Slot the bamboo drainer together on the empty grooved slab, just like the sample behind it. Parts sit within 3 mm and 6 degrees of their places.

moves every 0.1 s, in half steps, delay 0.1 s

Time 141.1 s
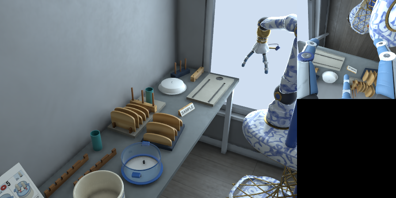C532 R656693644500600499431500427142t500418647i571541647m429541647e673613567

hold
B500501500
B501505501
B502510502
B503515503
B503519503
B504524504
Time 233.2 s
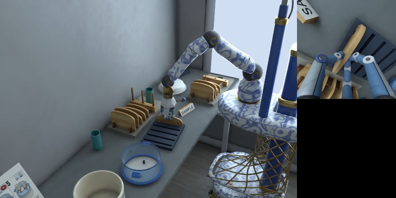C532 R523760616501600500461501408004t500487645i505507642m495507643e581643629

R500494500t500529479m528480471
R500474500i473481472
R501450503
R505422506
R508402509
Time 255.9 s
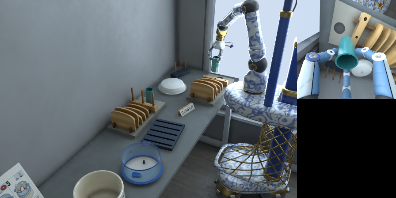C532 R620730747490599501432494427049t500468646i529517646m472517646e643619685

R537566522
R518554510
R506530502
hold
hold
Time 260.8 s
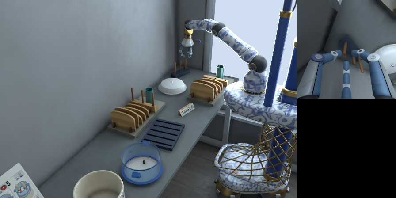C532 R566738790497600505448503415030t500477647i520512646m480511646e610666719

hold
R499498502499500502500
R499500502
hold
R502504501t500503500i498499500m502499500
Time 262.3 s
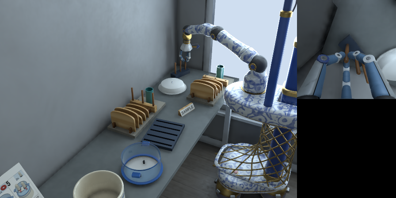C532 R565748791498600506448503415008t500488646i510506645m490506645e609669720

hold
R500496500
R500476500
R503452499e499482491
R509428490
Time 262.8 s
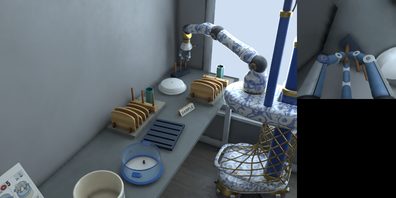C532 R566743791498600506448504415008t500488646i510506645m490506645e609667719

R518416476
R540428452
R557452430
R567474418
R570488415
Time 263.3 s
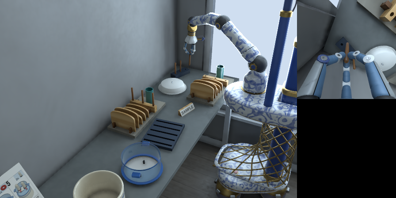C532 R577728777497600506448504415008t500488646i510506645m490506645e616642705

R572494416
R573496414
R573498414497500497500
R573498414
R570498415
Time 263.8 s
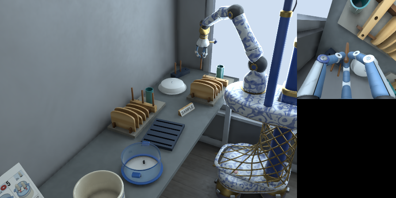C532 R595727755497600506448503415008t500488646i510506645m490506645e630625688

R572498416
R570500417
R564504421496500499500
R550510440
R535514461
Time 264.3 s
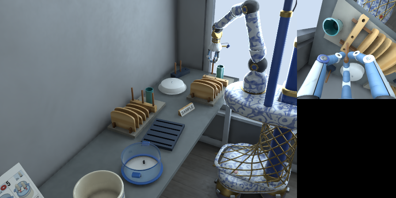C532 R612728734497600505448502415008t500488646i510506645m490506645e645616674

R516510482
R506504494
hold
hold
R499510502501500498500
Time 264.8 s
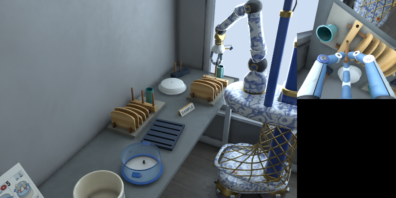C532 R615729732497600504448502415008t500488646i510506645m490506645e647616673

R499520502499500496500
R499516502
hold
hold
R501500498502500501500
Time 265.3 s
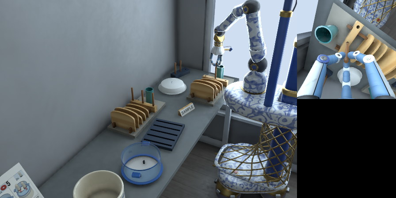C532 R615732732499600504448503415008t500488646i510506645m490506645e644616675

R501502498
R503506499
R502514501
R500520500
R500522500
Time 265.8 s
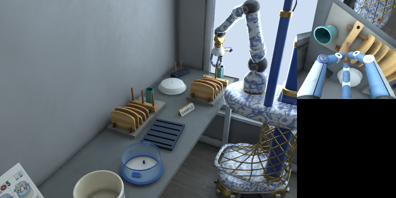C532 R615735732499600504448503415008t500488646i510506645m490506645e643617676

R500522500
R500522500
R498514499
hold
hold
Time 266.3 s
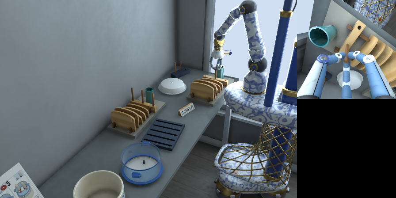C532 R615739732499600504448503415007t500488646i510506645m490506645e641618678

hold
R500502500t500504499i495497498m505497498e492502498
Rt500501499i498499499m502499499
Rt500499500i501500500m499500500
Rt500499500i501501500m499501500
R502502501t500498500i502501500m498501500
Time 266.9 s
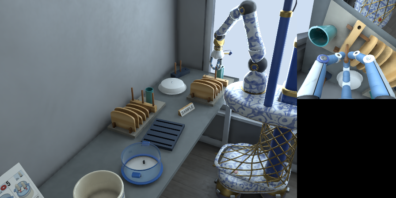C532 R615739732499600504448503415010t500487646i511506645m489506645e640618678

Rt500497500i502501500m498501500
Rt500494500i505503500m495503500
R500496500t500492501i507504501m493504501
R497476501
R492450504t500496500i504502501m496503501
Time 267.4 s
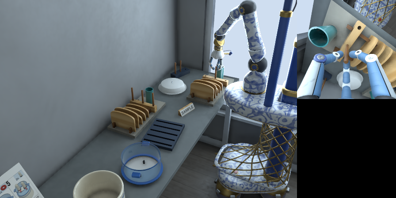C532 R615738732499600504448503415024t500480646i517510646m483510646e641618677

R474430515t500498500
R451428529i502501500
R426450542i501501500
R413480551
R405506556
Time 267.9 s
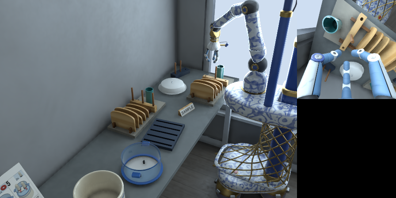C532 R603723739499600504448503415030t500477647i520512646m480512646e637619678

R403520558501498503500
R405526556
R405526556
R405528556
R403528556e431568546
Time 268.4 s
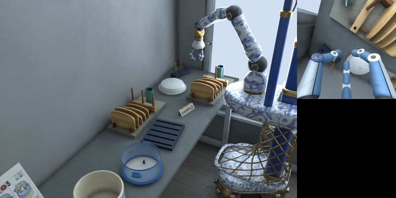C532 R578728754500600504448504414030t500477647i520512646m480512646e618632692

R405526556e436574543
R405526556503500505500e442584547
R408528555
R413526553
R428520545
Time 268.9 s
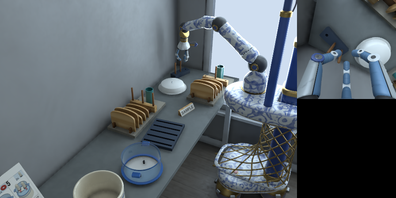C532 R553735768498600505448503414030t500477647i520512646m480512646e603656705

R448516532
R472510516
R491504508
hold
hold
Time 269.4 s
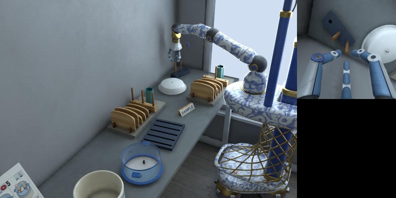C532 R544738774498600506448504414030t500477647i520512646m480512646e600669711

R498522499502502501500t500503500i498499500m502499500
R498542499t500508500i493496500m507496500
R497550501t500512500i490494500m510494500
R499542502t500502499i498499499m502499499
R500522500t500505498i494496497m506496497
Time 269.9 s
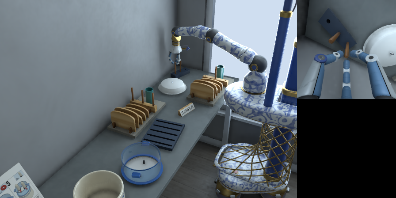C532 R544746774498600506448504415014t500486647i513508647m487508647e599671711

R500508500t500503500i496498500m504498500
Rt500503501i498499501m502499501
Rt500499500i501501500m499500500
Rt500502498i497498497m504498497
Rt500504497i494496496m507496496
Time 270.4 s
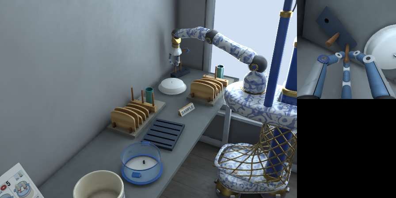C532 R544748774498600506448504415010t500487646i512507646m489507646e599671711

Rm506497497
R500496500t500504498m505497497
R500478500
R503456497
R518438489
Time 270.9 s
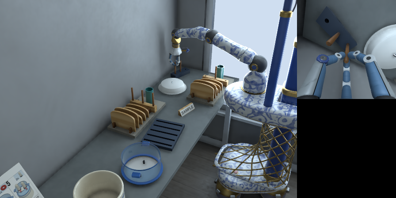C532 R544745774498600506448504415008t500488645i511506645m490506645e600669710

R538432478
R561442466
R577460455498500499500
R587476447e546404447
R589484448
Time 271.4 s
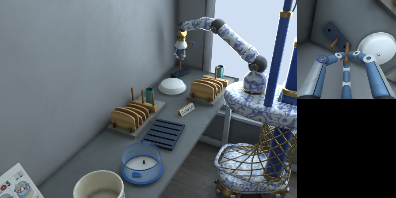C532 R558732766497600506447504415008t500488645i511506645m490506645e609644699

R589488448499500497500
R589488448497498497500
R591488449
R591490449
R587492449
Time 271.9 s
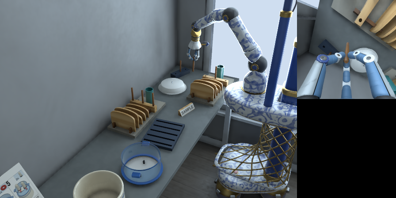C532 R582729752497600505448503415008t500488645i511506645m490506645e625627688

R581494454497500497500
R563502467
R539510481
R519508491
hold
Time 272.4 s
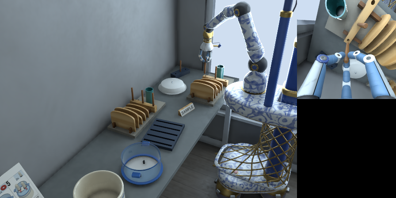C532 R598729743498600504448502415008t500488645i511506645m490506645e634621682

R500500500
hold
R500502500
R500512500503500499500i494498498m504496498
R500520500
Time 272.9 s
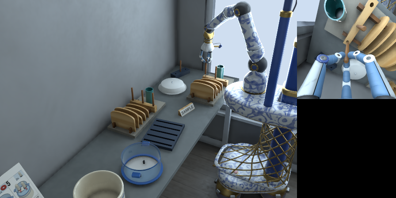C532 R598729743498600504448503415008t500488645i511506645m490506645e633621682

R500516500503500499500
hold
R501500498
hold
hold
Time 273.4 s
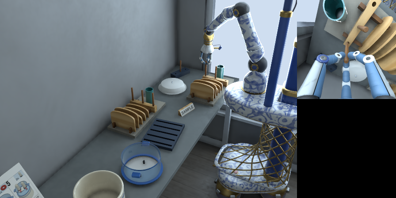C532 R598732743499600506448504415008t500488645i510506645m489505645e632622683

R500500500497500501500i495497497m506497497
R502500501495500503500
R502506501495500503500
R502512501
R500518500
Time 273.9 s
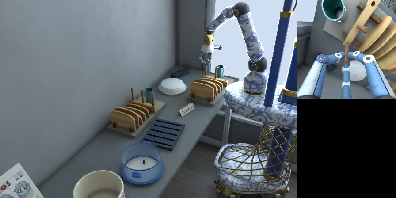C532 R598733743498600503448501415008t500488645i510506645m489505645e632622684

R501522498
R500524500
R500522500
R500514500e487504502
hold
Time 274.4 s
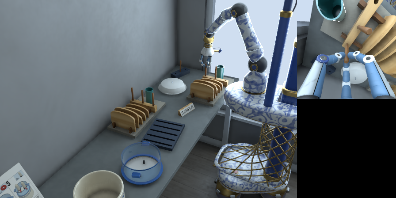C532 R598739742498600503448501415008t500488645i510506645m489505645e630624686

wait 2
R500502500t500503499i497497498m504498498
Rt500501499i499499499m502499499
Rt500499500i500501500m499500500
R500502500t500499500i501501500m499501500
Rt500498500i502501500m498501500
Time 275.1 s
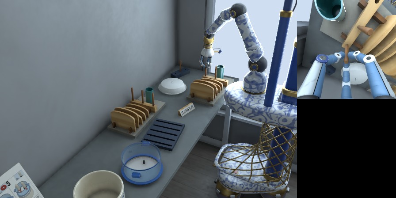C532 R598739742498600503448501415010t500487645i511507645m488506646e629624686

Rt500497500i502501500m498501500
Rt500494500i505503500m495503500
R500496500t500493501i507504501m493504501
R497474501t500494501m494504501
R494448506t500496501i504502501m496503501
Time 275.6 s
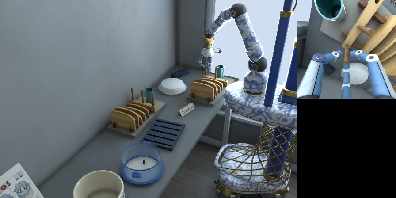C532 R598737742498600503448501415025t500479646i518510646m482510646e630623685

R476432522i503501501
R456432541500502500500
R438460558500514500500
R426492569502524501500
R419518573503526499500
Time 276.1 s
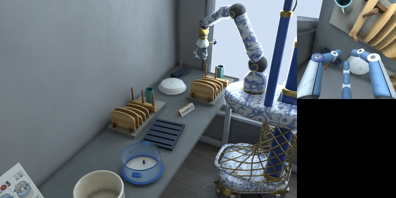C532 R586725754498600504441502419030t500477647i520511647m480511646e625627689

R417530573502522501500
R419536573502520501500
R421538574504518501500
R421538574503518503500
R424534571503518503500
